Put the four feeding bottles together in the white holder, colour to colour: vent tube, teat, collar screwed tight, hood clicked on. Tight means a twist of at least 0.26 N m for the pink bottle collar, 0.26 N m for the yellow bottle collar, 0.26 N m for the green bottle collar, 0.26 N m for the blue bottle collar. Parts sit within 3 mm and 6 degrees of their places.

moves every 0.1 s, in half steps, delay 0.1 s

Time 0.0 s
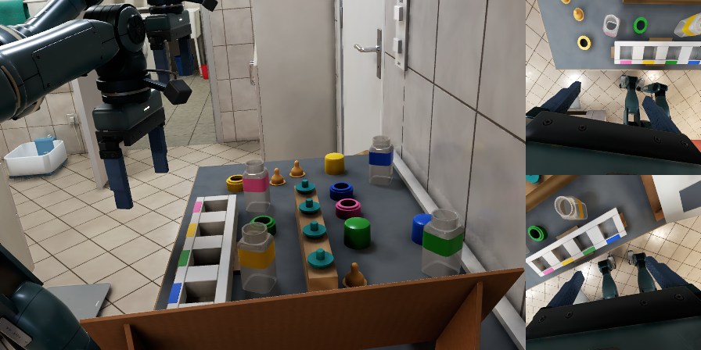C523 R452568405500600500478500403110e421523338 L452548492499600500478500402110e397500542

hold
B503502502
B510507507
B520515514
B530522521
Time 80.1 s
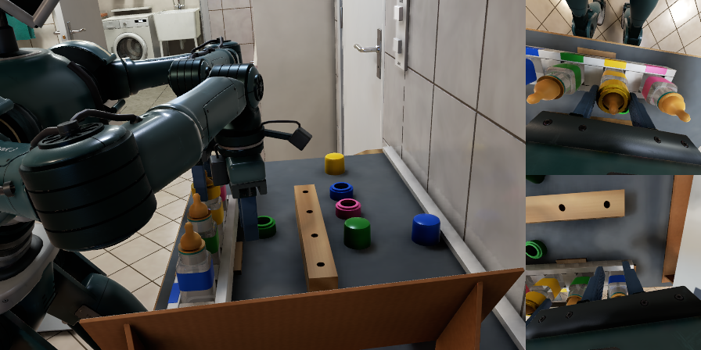C523 R487589406500600500517500401033e463536335 L464594455499600500518500598053e473545529

L502502501500612497500
L503502500500612497500
L503502500500612500500
L503502500500598500510e501500498
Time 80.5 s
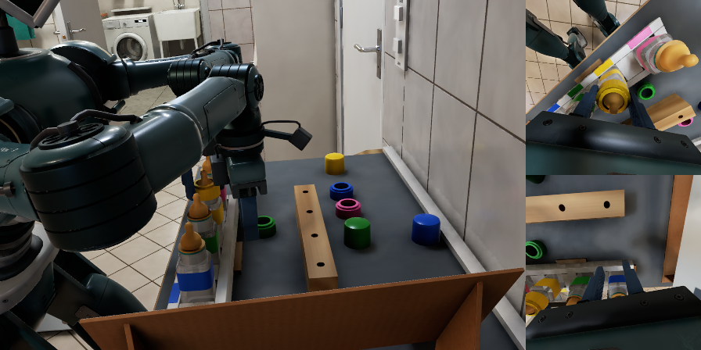C523 R487589406500600500517500401033e463536335 L464595455499600500589500546053e473547529

L502502501498522499509
L502502501498440499500
L500500500500396500500
L500498500500388500500
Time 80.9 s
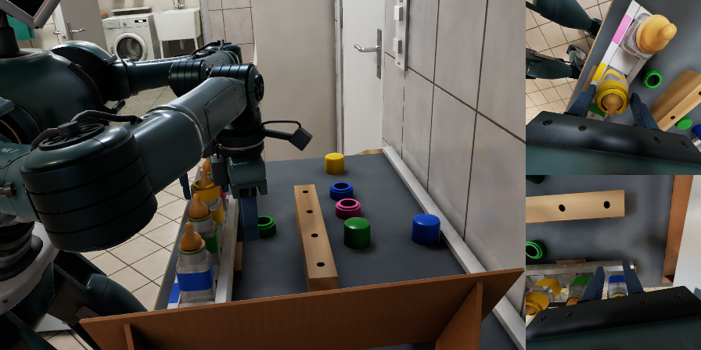C523 R487589406500600500517500401033e463536335 L465595455500600500592501538062e473547529

L500498500500386500500e500490497
L500500500500386500500
L500500500500386500500
L500500500499386502500
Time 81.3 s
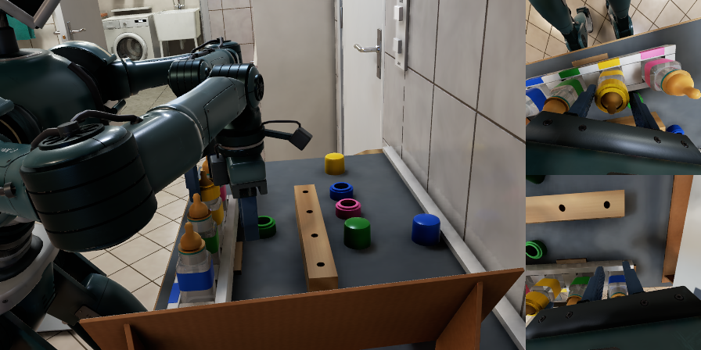C523 R487589406500600500517500401033e463536335 L465595455500600500534500594062e473546529

L500500500499386502500e499492502
L500500500500386500500
L500500500500386500500
L500500500500386500500e500494500
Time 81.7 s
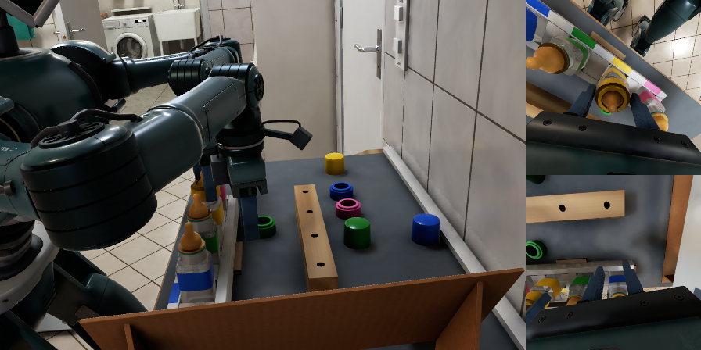C523 R487589406500600500517500401033e463536335 L465595455500600500453500589062e473544529

L500500500499388502500
L500500500499388502500e498488499
L500500500499386502500
L500500500500386500500
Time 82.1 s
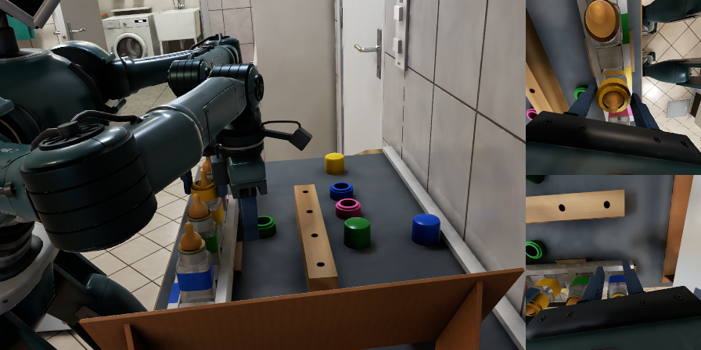C523 R487589406500600500517500401033e463536335 L465595455500600500403500526062e473543530

L500500500502386501500
L500500500502386501500
L500500500499386502500e498488503
L500500500497386500500
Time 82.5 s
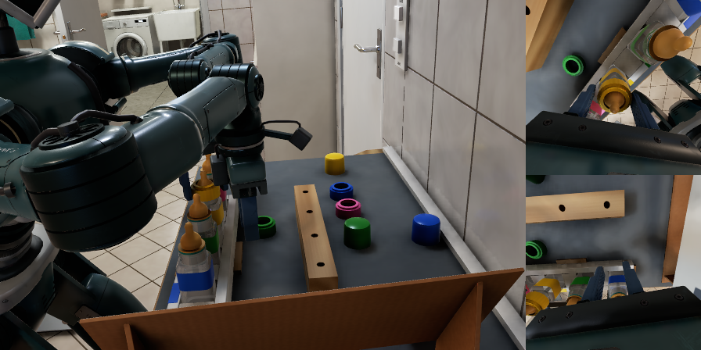C523 R487589406500600500517500401033e463536335 L465595455500600500416500446062e473541529

L500500500500386500500
L500500500500388500500
L500500500500388500500
L500500500499394502500
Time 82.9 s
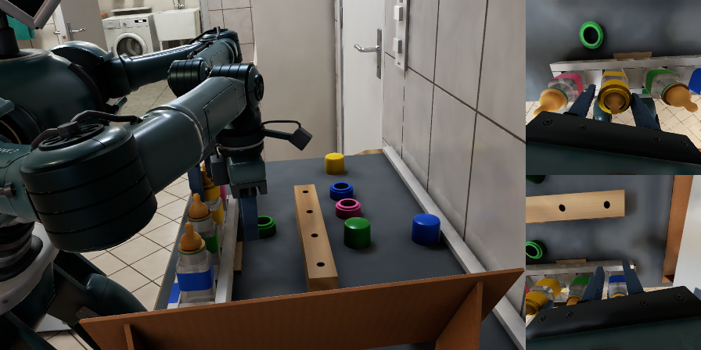C523 R487589406500600500517500401033e463536335 L465595455500600500493500400062e472539529

L500500500499432502500
L500500500500474500500
L500500500
hold
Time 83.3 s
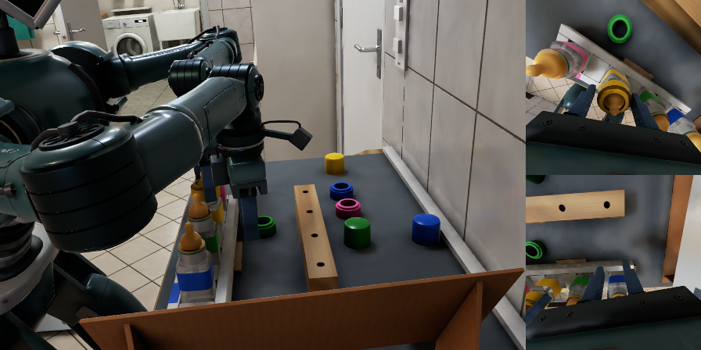C523 R487589406500600500517500401033e463536335 L465595455500600500534500406062e472539530

L500500500500508500489e500494497
L500500500500546500500e500496497
L500502500500588500500
L500502500500610500496
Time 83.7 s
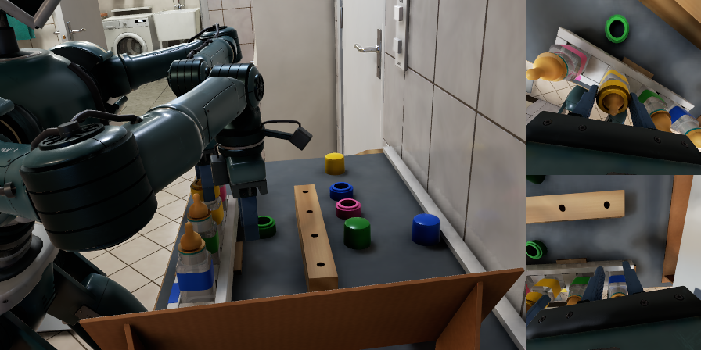C523 R487589406500600500517500401033e463536335 L465595455500600500512500401053e472539529

L499502502500614500500
L499502502500614500500
L499502502500614500500e500506500
L499502502501614498500
